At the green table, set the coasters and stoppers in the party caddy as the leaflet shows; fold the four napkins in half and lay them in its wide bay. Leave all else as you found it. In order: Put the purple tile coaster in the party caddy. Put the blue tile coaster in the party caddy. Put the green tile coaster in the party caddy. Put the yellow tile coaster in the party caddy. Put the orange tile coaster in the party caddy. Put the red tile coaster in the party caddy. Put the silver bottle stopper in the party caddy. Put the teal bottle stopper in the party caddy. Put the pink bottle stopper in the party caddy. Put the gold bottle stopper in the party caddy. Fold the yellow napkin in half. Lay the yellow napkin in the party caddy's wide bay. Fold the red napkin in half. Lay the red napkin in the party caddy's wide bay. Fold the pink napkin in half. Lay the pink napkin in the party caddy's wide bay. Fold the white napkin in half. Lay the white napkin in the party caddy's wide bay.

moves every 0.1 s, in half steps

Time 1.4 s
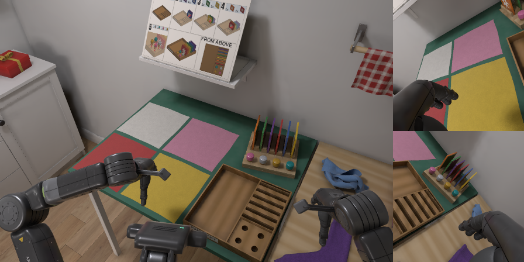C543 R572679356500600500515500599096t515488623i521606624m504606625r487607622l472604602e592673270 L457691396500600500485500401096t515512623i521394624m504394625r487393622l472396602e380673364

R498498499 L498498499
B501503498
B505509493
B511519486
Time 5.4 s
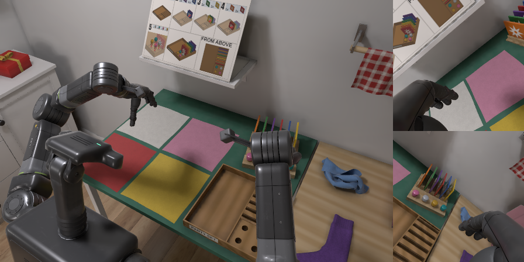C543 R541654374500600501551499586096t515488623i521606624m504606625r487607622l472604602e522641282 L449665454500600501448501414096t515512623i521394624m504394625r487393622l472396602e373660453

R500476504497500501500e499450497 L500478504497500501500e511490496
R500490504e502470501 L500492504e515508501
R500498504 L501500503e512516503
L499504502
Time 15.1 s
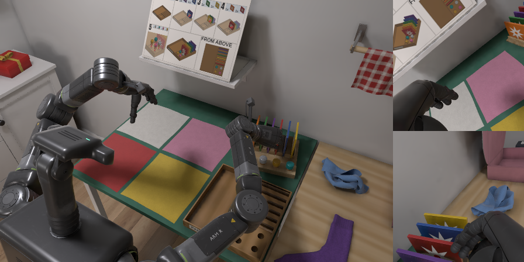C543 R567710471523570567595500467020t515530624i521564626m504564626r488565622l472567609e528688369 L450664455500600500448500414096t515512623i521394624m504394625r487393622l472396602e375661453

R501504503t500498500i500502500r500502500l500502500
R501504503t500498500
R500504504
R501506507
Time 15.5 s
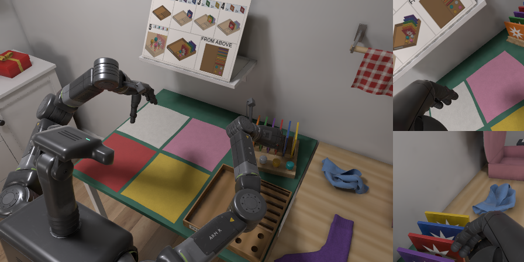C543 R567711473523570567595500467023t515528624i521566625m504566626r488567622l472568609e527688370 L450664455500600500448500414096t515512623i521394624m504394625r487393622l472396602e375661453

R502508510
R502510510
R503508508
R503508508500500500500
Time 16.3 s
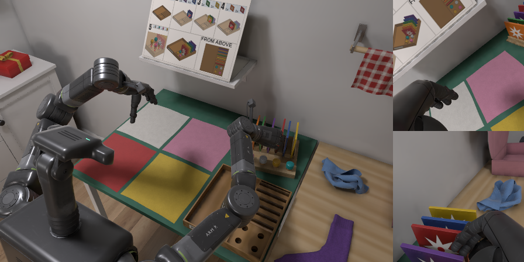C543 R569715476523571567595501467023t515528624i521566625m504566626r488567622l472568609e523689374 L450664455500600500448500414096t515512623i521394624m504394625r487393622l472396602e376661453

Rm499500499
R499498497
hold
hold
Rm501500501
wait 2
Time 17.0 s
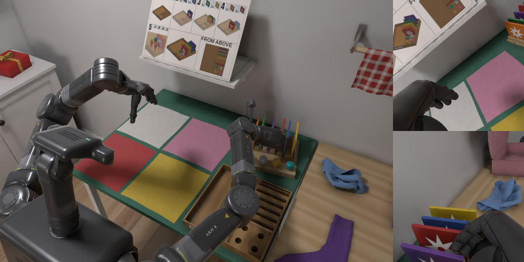C543 R569715476523571567595501467023t515528624i521566625m504566625r488567622l472568609e523689374 L450664455500600500448500414096t515512623i521394624m504394625r487393622l472396602e375661453

R499496497
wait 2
Rt500505500i500495500m500494500r500495500l500494500
hold
Rt500505500i500494500m500494500r500495500l501494500
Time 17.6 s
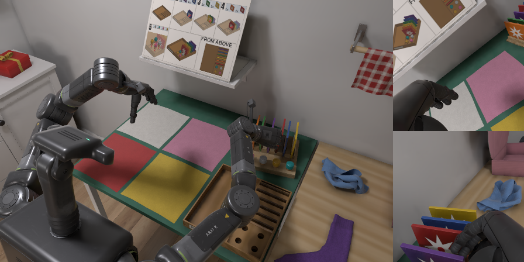C543 R569715476523571567595501467016t515531624i521562626m504562626r488563622l472564609e523689374 L450664455500600500448500414096t515512623i521394624m504394625r487393622l472396602e375661453

Rt500505500i500494500m500494500r500495500l501494500
Rt500504500i500494500m500494500r500495500l500494500
Rt500504500i500494500m500494500r500495500l500494500
Rt500505500i500494500m500494500r500495500l500495500
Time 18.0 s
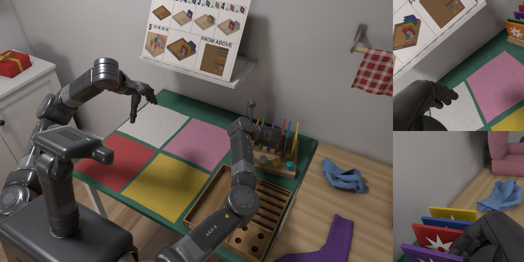C543 R569715476523571567595501467005t515535625i521556626m504555626r488557622l472557610e523689374 L450664455500600500448500414096t515512623i521394624m504394625r487393622l472396602e375661453

R499498497t501505499i500497499m500498499r500492500l500495500
Rt502516494i500492496m500496497
Rt503526488i499488494m500494496
Rt503527487i499486493m500492495
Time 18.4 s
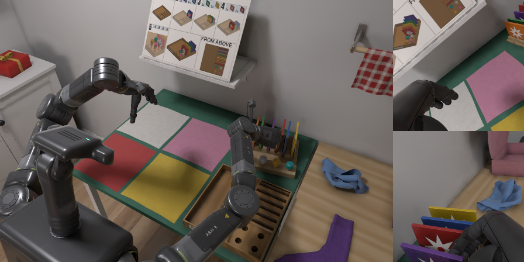C543 R569715476523571567595501467002t515537624i521554626m504555626r488550622l472552610e523689374 L450664455500600500448500414096t515512623i521394624m504394625r487393622l472396602e375661453

Rt503527488i499484493m501490495r501495498l500499500
Rl500498500
hold
Rt502527488m500491496
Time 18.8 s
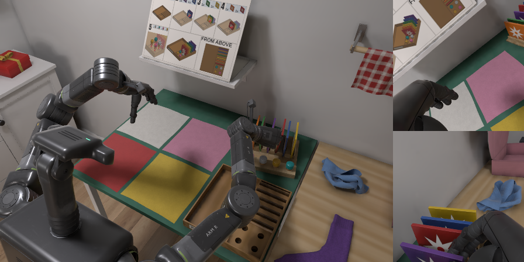C543 R569715476523571567595500467001t516538624i523554625m505554625r488550622l472550610e523689374 L450664455500600500448500414096t515512623i521394624m504394625r487393622l472396602e376661453

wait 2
R499494497
R499490497
R496484498
R496478498
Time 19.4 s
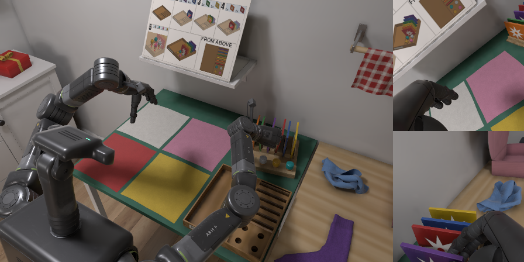C543 R569714476523571567595500467001t516538624i523554625m504554626r488550622l472550610e523689374 L450664455500600500448500414096t515512623i521394624m504394625r487393622l472396602e375661453

R496474498
R497470496
R495464491
R495460487
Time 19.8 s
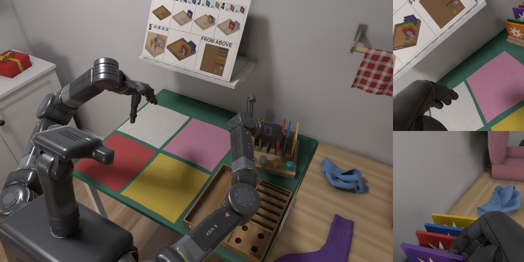C543 R568709476523571567595500467001t516538624i523554625m504554626r488549622l472550610e524687374 L450664455500600500448500414096t515512623i521394624m504394625r487393622l472396602e375661453

R494456480e513478486
R489456471
R486460460
R483468452
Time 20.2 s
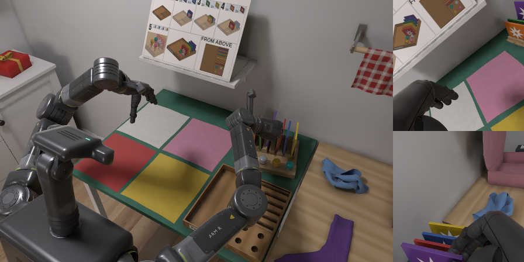C543 R567701471523571567595500467001t516538624i523554626m504554626r488549622l472550610e528683369 L450664455500600500448500414096t515512623i521394624m504394625r487393622l472396602e375661453

R481472442i497483493
R477476432
R477480427500498500500e538500443
R478482430500496500500e534498441
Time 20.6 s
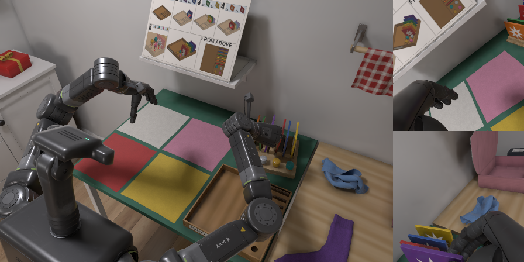C543 R562696458523570567595500468001t516538624i524554626m504554626r488549622l472550610e536683358 L450664455500600500448500414096t515512623i521394624m504394625r487393622l472396602e375661453

R484486435500490500500
R491488445500486500500
R500494453500478500500t501527488i496483492
R506496463500472500500
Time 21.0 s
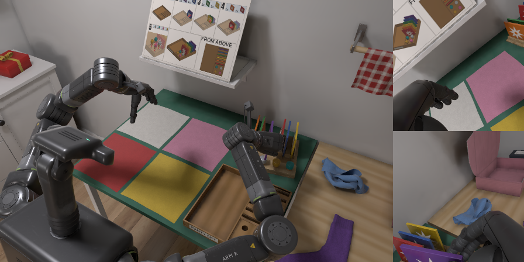C543 R560694446516570569597500477001t516538624i524554626m504554626r488549622l472550610e542684345 L450664455500600500448500414096t515512623i521394624m504394625r487393622l472396602e376661453

R511498468500470500500
R511498472500470500500i494483492r500496498
R511496472500468500500
R511498472500468500500i493482491
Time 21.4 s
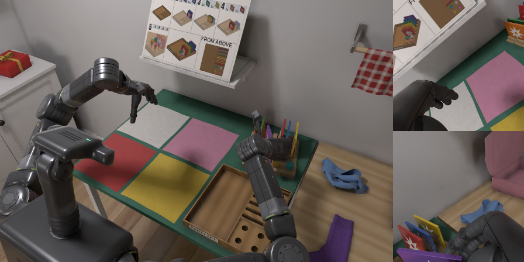C543 R562695440501571570600500499001t516536625i528551625m504553625r487550622l472550610e546686332 L450664455500600500448500414096t515512623i521394624m504394625r487393622l472396602e376661453

R511498472502468501500i491483491r501494497
R512498470502466501500e507498443
R513498473500468500500t503528487i497484492e504496449
R513496473500470500500
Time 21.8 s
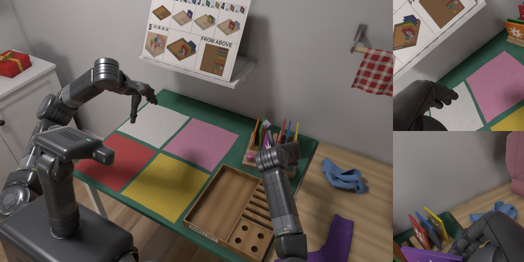C543 R564695435486571569598500520001t515537624i522553625m504553625r487548621l472550610e547686320 L450664455500600500448500414096t515512623i521394624m504394625r487393622l472396602e376661453

R510498474500468500500
R511498472502468501500i503485494r501500500
R511498472502468501500
R510498474500466500500
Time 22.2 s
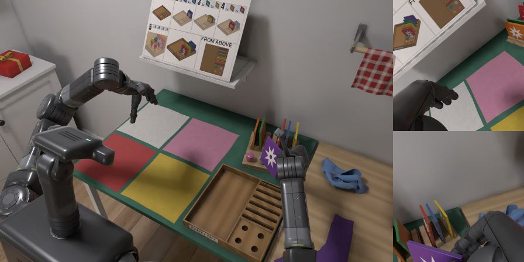C543 R567695429469570564590501544001t516538624i519555626m504552625r488546620l472550610e547686313 L450664455500600500448500414096t515512623i521394624m504394625r487393622l472396602e376661453

R512498475500466500500t500527488i500482492r500501501
R512498475500466500500
R511498472501466498500
R511498472501466498500i504483493
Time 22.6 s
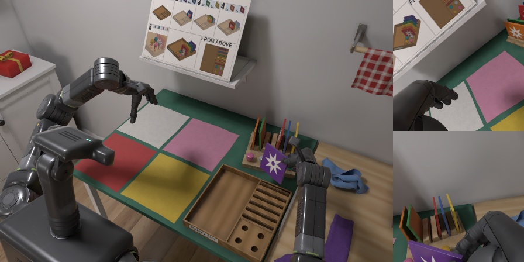C543 R569696423454571554577500564000t516538624i516555625m504552625r489546620l472550610e547687310 L450664455500600500448500414096t515512623i521394624m504394625r487393622l472396602e376661453

R510498474500468500500
R508498477500470500500
R505500480500472500500t499527488i496481492r500498499
R506506483502474501500
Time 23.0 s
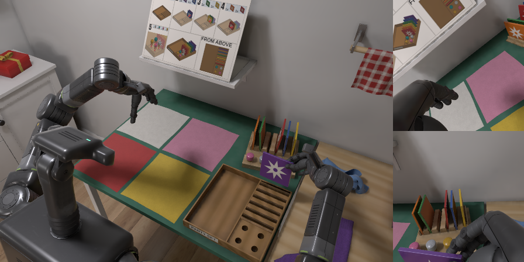C543 R571696418444571543561500579001t516537624i525553626m504554626r488549622l472550610e547688313 L450664455500600500448500414096t515512623i521394624m504394625r487393622l472396602e375661453

R504512486500480500500
R504518491500486500500
R502522496t502528487i494484491r501495497e499502506
R500526500
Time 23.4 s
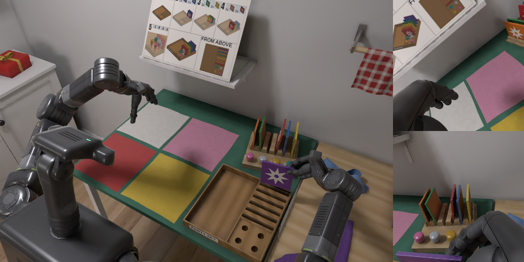C543 R572700416439570537552500585001t514536625i524552625m504554626r488550622l472550610e547690315 L450664455500600500448500414096t515512623i521394624m504394625r487393622l472396602e375661453

R500524500
R497522501i499484493r501497499
R499514502
R497508501
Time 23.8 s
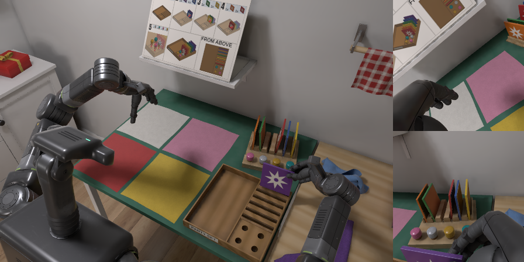C543 R573705416439570537552500585001t515538624i523554626m504553626r488549621l472550610e547691315 L450664455500600500448500414096t515512623i521394624m504394625r487393622l472396602e375661453

Ri497481491r500498499
hold
hold
Ri500483493
